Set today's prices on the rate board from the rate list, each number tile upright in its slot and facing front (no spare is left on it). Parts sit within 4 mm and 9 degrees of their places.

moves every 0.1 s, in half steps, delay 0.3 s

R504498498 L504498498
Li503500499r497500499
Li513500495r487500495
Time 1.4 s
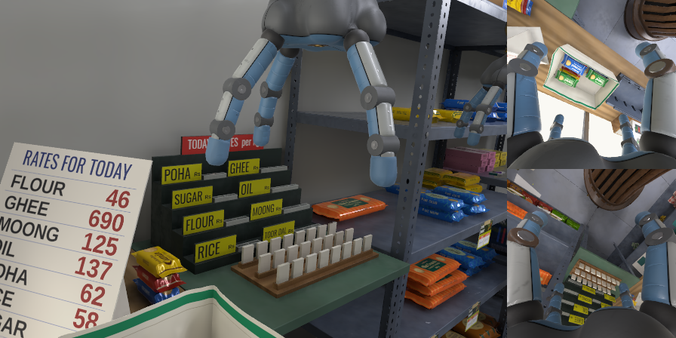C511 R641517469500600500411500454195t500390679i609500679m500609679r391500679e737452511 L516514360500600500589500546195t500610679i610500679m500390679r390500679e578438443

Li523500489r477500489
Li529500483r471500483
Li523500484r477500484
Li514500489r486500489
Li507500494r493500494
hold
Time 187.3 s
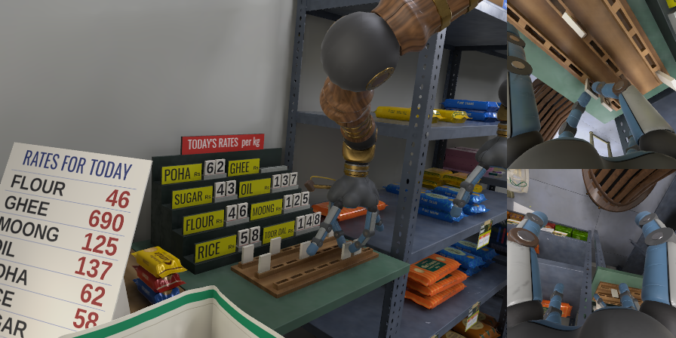C511 R652562480500600500402500482195t500390679i609500679m500609679r391500679e755496492 L567593489501600499435501576010t500514679i642500661m500485679r354500658e537484397

Lt500499499m500502499r501500501
Lt500497497i501500499m500507495r505500504
Li498500502r507500506
Lt500494497i496500503m500507496r508500506
L502494498i496500503m500506497r508500506
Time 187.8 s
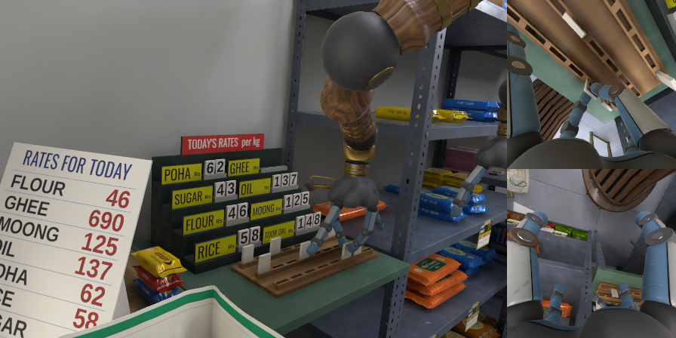C511 R652562480500600500402500482195t500390679i609500679m500609679r391500679e755496492 L567592489500600500435501576004t500511679i642500661m500487680r354500657e537484397

L502476498t500495498i496500503r508500506
L500456502i495500504m500507497r507500505
L490446514502498500500i495500504r507500505
L479444527502490500500i497500502r507500504
L469442541502474502500i500500499r505500503
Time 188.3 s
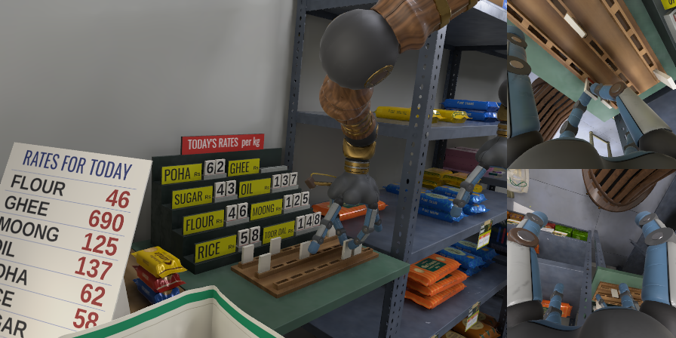C511 R652562480500600500402500482195t500390679i609500679m500609679r391500679e755496492 L567589489500600500435500576003t500510679i637500665m500488679r365500666e537483397

L465444551502460502500
L467454547504442502500
L471462539506428502500
L475466533508420502500
L475466533510416502500
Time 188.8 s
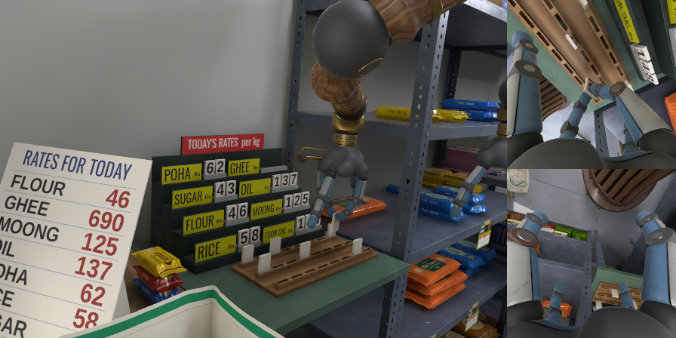C511 R652562480500600500402500482195t500390679i609500679m500609679r391500679e755496492 L559574500499600502419498559003t500511679i629500671m500488679r373500671e534480400

L475468535512416502500
L475470537512416502500
L475470537512414500500
L473470537512414498500
L473470537514416498500
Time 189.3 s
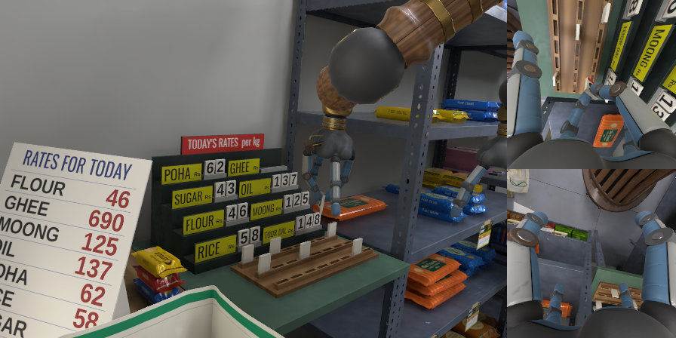C511 R652562480500600500402500482195t500390679i609500679m500609679r391500679e755496492 L551566510495600508401496484003t500511679i629500671m500488679r373500671e541488401

L475470537514416496500
L475472537516416496500
L473472537516418496500
L473472537518418494500
L473474537518416492500e523512537
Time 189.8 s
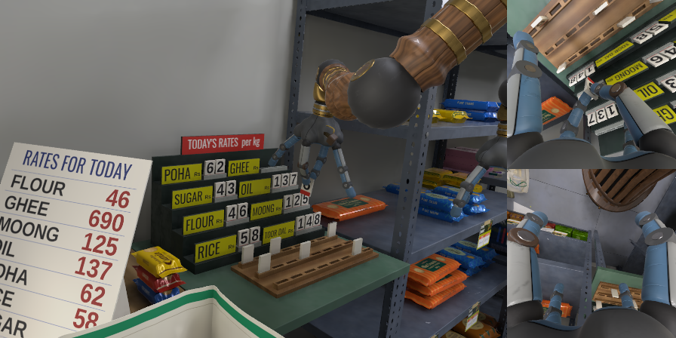C511 R652562480500600500402500482195t500390679i609500679m500609679r391500679e755496492 L543558521490599513445505417003t500511679i629500671m500488679r373500671e551498407

L473474539520416493500e519506539
L469474541520418493500e517502540
L463472551520426493500e509490550
L454470561518436492500e494476560
L446474571512456494500
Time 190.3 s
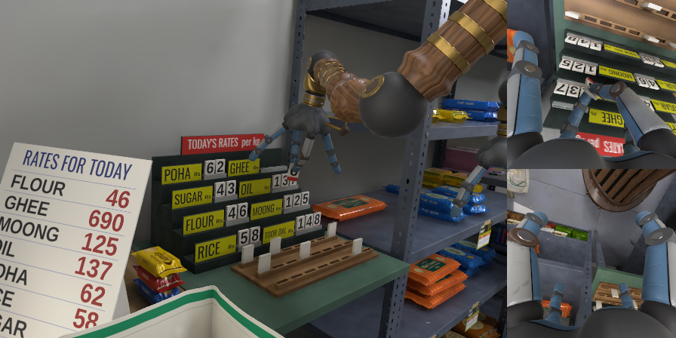C511 R652562480500600500402500482195t500390679i609500679m500609679r391500679e755497492 L534551533485597518522522405003t500511679i629500671m500488679r373500671e559502417

L444482575508476498500
L456494561
L471504537504498502500
L488504516
hold
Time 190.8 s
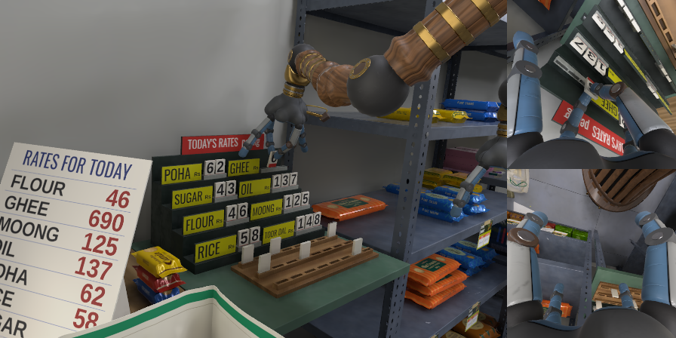C511 R652562480500600500402500482195t500390679i609500679m500609679r391500679e755497492 L520546551482596521562528427003t500511679i629500671m500488679r373500671e557495433

hold
hold
hold
L502502498502500502500
L502506498
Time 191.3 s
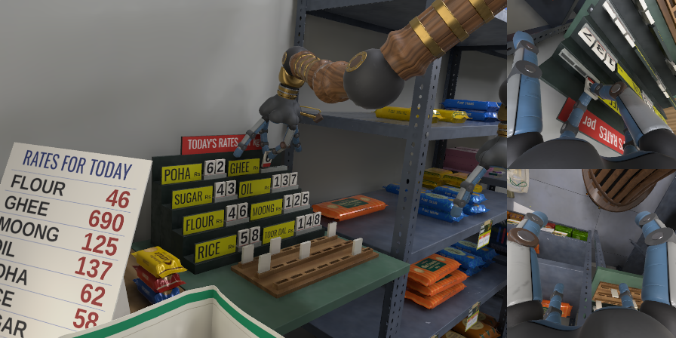C511 R652562480500600500402500482195t500390679i609500679m500609679r391500679e755497492 L517547554481596522562529427003t500511679i629500671m500488679r373500671e556491437

L502506498
L500504500
L500504500504500504500
L500502502510500508500
L500500502514500510500
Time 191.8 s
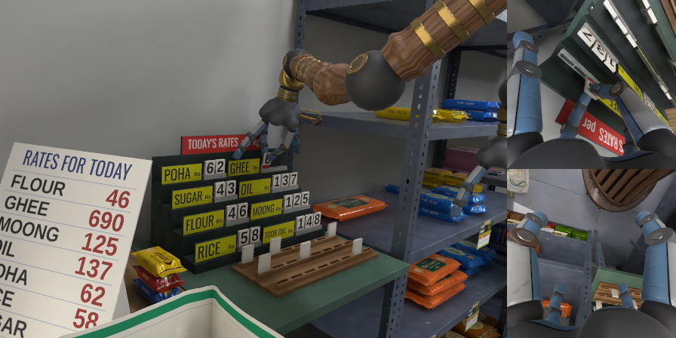C511 R652562480500600500402500482195t500390679i609500679m500609679r391500679e755497492 L517549554480595523562530427003t500511679i629500671m500488679r373500671e557492437

L500498500516500512500
L500502500516500512500e511522474
L500502502514500510500
L500498500508500506500
L502498500m500509495
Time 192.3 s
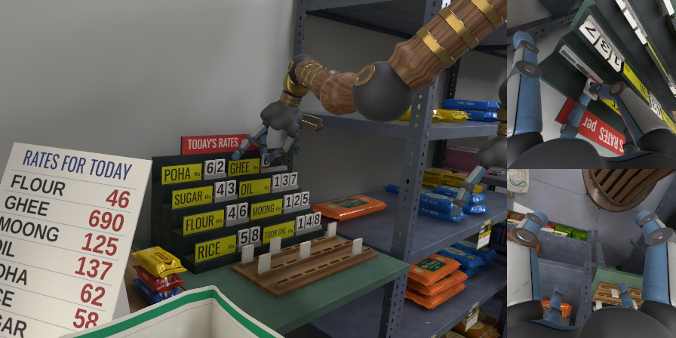C511 R652562480500600500402500482195t500390679i609500679m500609679r391500679e755497492 L516550556473591532559542431003t500510679i629500671m500488680r373500671e559497432

L502498500502500502500
hold
hold
L502496498500500500500t500498499i505500497m500508496
Lt500499500i502500499m500503499
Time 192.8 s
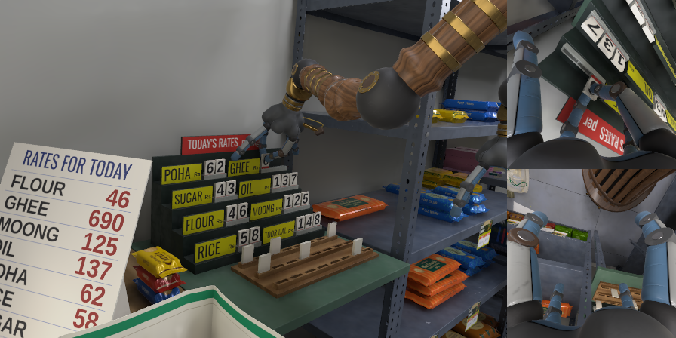C511 R652562480500600500402500482195t500390679i609500679m500609679r391500679e755497492 L516550556469588537557548433004t500510678i629500671m500487680r373500671e561500429

Lt500501500i499500500m500499500
Lt500501500i498500501m500499500
Lt500502500i499500501m500498499
Lt500503500m500498499
Lm500497499
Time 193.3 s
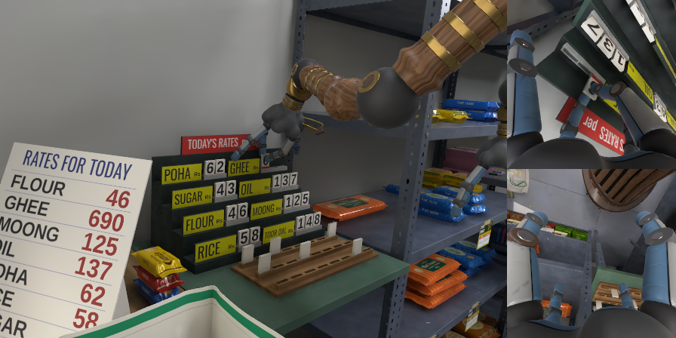C511 R652562480500600500402500482195t500390679i609500679m500609679r391500679e755497492 L516550556469588537557548433006t500511679i629500671m500485681r373500671e561500429

Lt500502500i498500501m500498500
L506496494t500503500i507500495m500499500r491500495
L519488480498504502500t500504500i511500492m500499499r487500491
L533480467496510504500t500503500i511500491r486500490
L549486457490524508500i508500494m500500499r490500492
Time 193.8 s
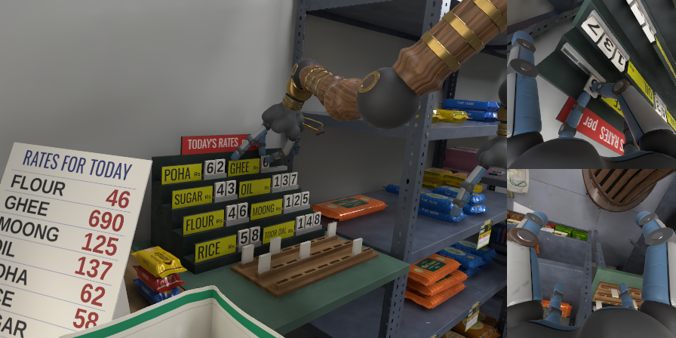C511 R652562480500600500402500482195t500390679i609500679m500609679r391500679e755497492 L516550556469588537557548433012t500514679i628500671m500482680r373500671e561500429

L561500456482540512500i505500496r493500494
L557512463474554513500r496500496e484494482
L545514473470566515500i505500496e466478491
L539516477468576517500i505500496e460470497
L541518479468580517500r499500499e460468501
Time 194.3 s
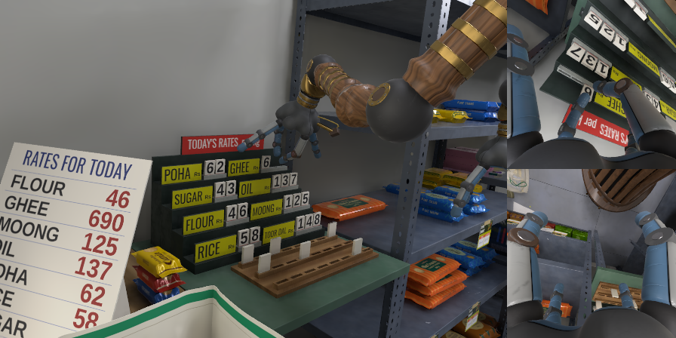C511 R652562480500600500402500482195t500390679i609500679m500609679r391500679e755497492 L527548547472589535536544418016t500517679i640500663m500482679r356500659e563504421

L539518479468582515500e458464505
L539520477470582513500r499500500e458460509
L539520479470582511500
L539522479472584509500
L537524481474584507500
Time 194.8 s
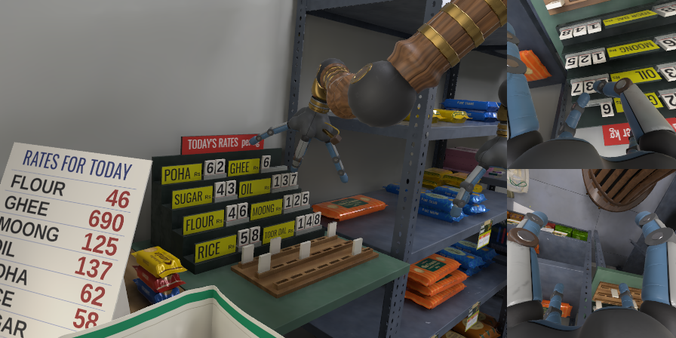C511 R652562480500600500402500482195t500390679i609500679m500609679r391500679e755497492 L538554541478594526463517409016t500517679i645500658m500482679r355500657e554498418

L535524481476584505500
L537524481478584503500
L536526483480586501500e473458525
L534528483480586499500
L532528483482586500500
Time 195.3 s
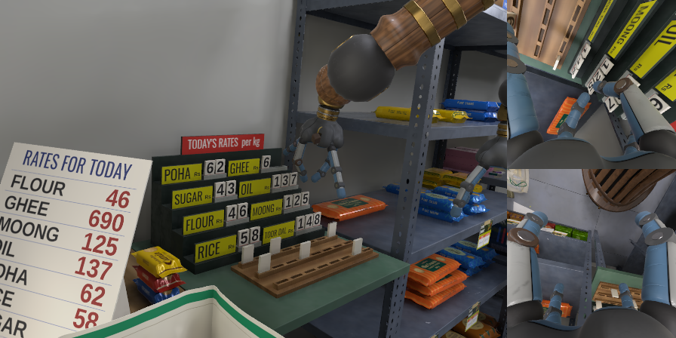C511 R652562480500600500402500482195t500390679i609500679m500609679r391500679e755497492 L548561536487598516408494462016t500517679i646500658m500482679r354500657e545488420

L534530485484586498500
L534534483486582496500
L539546481488574496500
L541560479490562496500
L532562485494540496500
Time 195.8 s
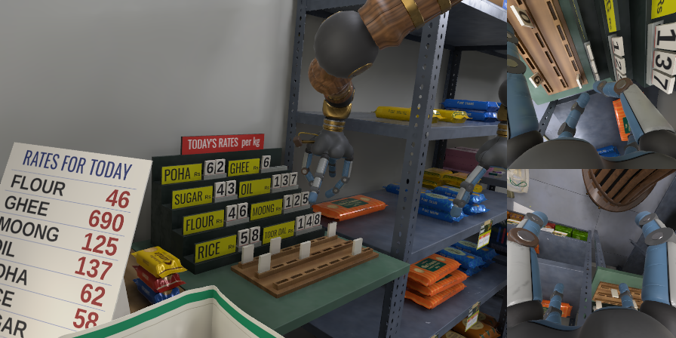C511 R652562480500600500402500482195t500390679i609500679m500609679r391500679e755496492 L557570531496600506410494544016t500518679i646500658m500482679r354500657e539478426

L522552491498520498500
L510530494500508500500
L504508496
hold
hold
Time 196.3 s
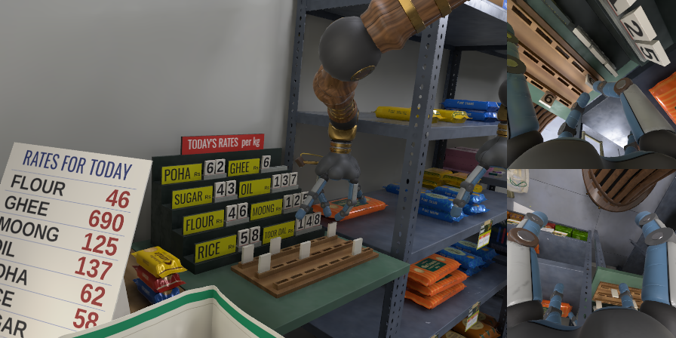C511 R652562480500600500402500482195t500390679i609500679m500609679r391500679e755496492 L565586527500600500436500577016t500517679i646500658m500482679r354500657e542480431

L502514498
L504528498
L504528498t500497499i498500502m500505498r502500501
L502520500t500498500i500500499m500502500r501500500e508504512
L502510498t500495500m500504500r499500499
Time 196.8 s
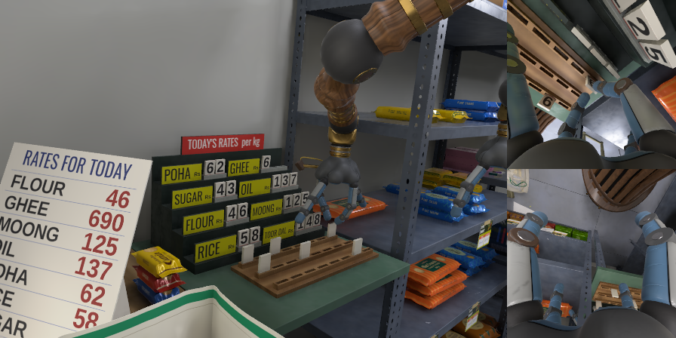C511 R652562480500600500402500482195t500390679i609500679m500609679r391500679e755496492 L565588527500600500436500577016t500517679i646500658m500482679r354500657e543481431

Lm500503501
Lt500496500i503500497m500504500r499500499
Lt500495500m500505500
Lm500505500
Lt500499499i504500496m500503498
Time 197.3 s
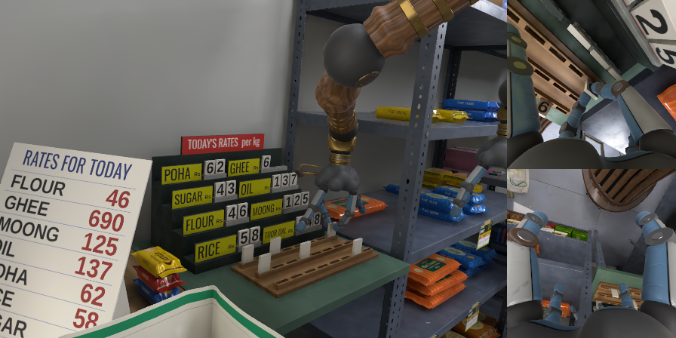C511 R652562480500600500402500482195t500390679i609500679m500609679r391500679e755497492 L565593527500600500436500577007t500513679i641500662m500486679r353500657e545482433

Lt500497497i501500499m500507495r504500503
Li498500502r506500505
Lt500494497i497500502m500508496r506500505
L502492498i497500502m500507497r506500505
L502472498500498500500t500495498i497500502r506500505
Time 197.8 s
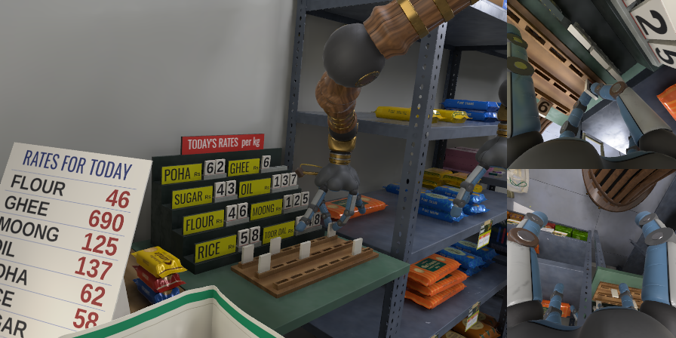C511 R652562480500600500402500482195t500390679i609500679m500609679r391500679e755497492 L565592527500600500436500577003t500511679i640500663m500488679r356500659e544482432

L500450500500494500500i494500504r507500505
L496430504502484500500i494500504m500508496r507500505
L492418508502472500500i494500504r507500505
L488428510504454502500i495500503r506500504
L486446512504438502500
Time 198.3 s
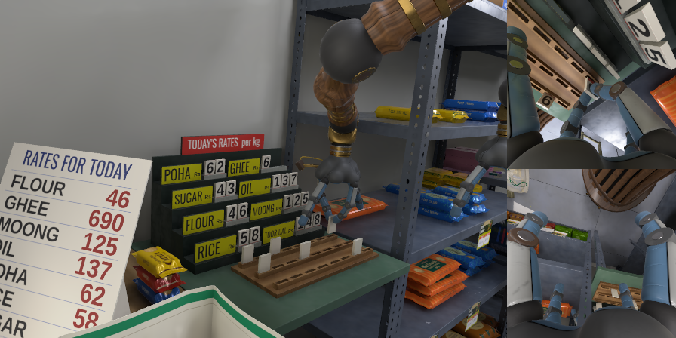C511 R652562480500600500402500482195t500390679i609500679m500609679r391500679e755497492 L565585528500600501433500574003t500511679i634500667m500488679r366500666e543481431

L484458514506424502500i496500502r503500502e506510496
L482462514508418502500e510514496
L482464514510416500500e514520496
L482464516510416500500
L480468517510416500500
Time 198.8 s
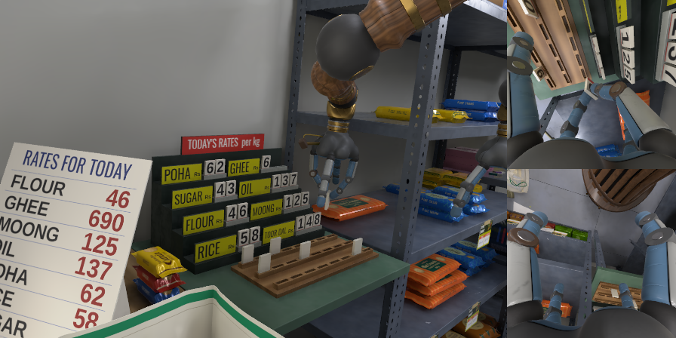C511 R652562480500600500402500482195t500390679i609500679m500609679r391500679e755497492 L560569531497600505404496527003t500511679i627500671m500488679r373500671e540479428

L478468517512414498500
L475470519514414496500
L475472519514416496500
L475474519514416496500e524520513
L475474521516416496500e522518515
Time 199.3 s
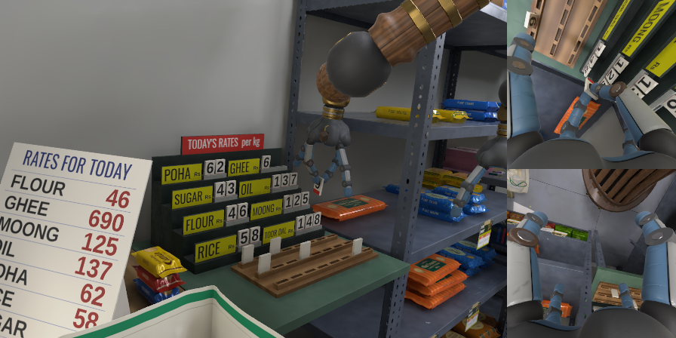C511 R652562480500600500402500482195t500390679i609500679m500609679r391500679e755497492 L554560536492599511415499448003t500511679i626500672m500488679r373500672e545486425

L473474521516416494500e526518515
L473476521516416492500e528518517
L473478521518416492500e528518517
L471478521520416493500e526516519
L467478525520420491500e523508523
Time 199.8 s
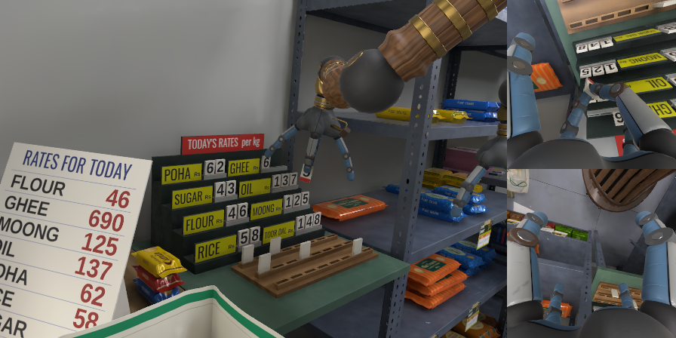C511 R652562480500600500402500482195t500390679i609500679m500609679r391500679e755497492 L546553543487598516479513403003t500511679i626500672m500488679r373500672e552493427

L459478533518428490500e515498530
L449478545514446494500e501480546
L439478552510464496500e489462554
L447488547508482498500
L465500533504494500500
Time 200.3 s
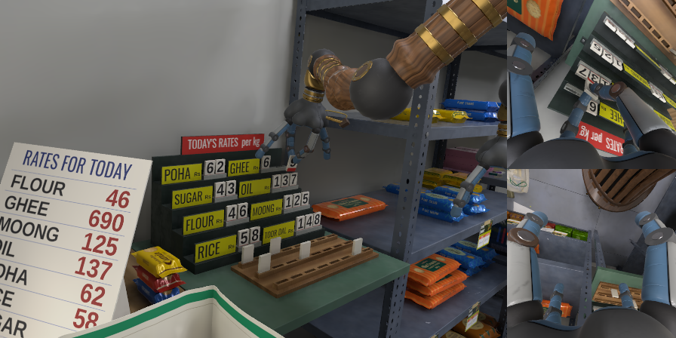C511 R652562480500600500402500482195t500390679i609500679m500609679r391500679e755497492 L535548551483596521551527418003t500511679i626500672m500488679r373500672e558496432

L486502516502498502500
L498496502
hold
hold
hold
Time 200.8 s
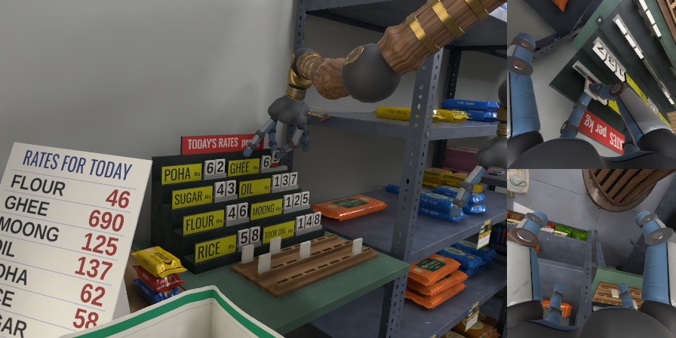C511 R652562480500600500402500482195t500390679i609500679m500609679r391500679e755497492 L524547561482596522562528427003t500511679i626500672m500488679r373500672e556489442

L502502498
L504506498
L504508498498502498500
L502506498
L500502500506500504500
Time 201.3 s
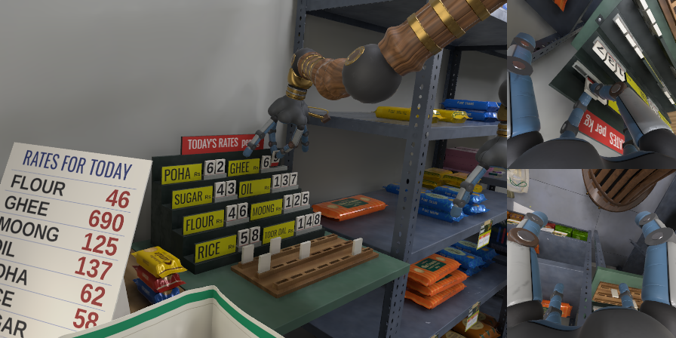C511 R652562480500600500402500482195t500390679i609500679m500609679r391500679e755497492 L524548560481596522562529427003t500511679i626500672m500488679r373500672e556489442

L500500502512500510500
L500500500516500512500
L500502500518500514500
L500502500516500514500
L500500502514500512500
